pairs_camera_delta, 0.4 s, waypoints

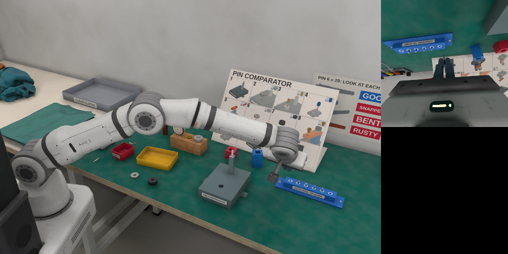R 318 130 1091, 29 41 86, -86 -28 42, 5. Camera 746, 0 -87 -49

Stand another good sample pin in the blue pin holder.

position x=+19 y=+22 z=+25 rotation rx=+2.7 ry=+1.1 rz=-0.9 grip=-5
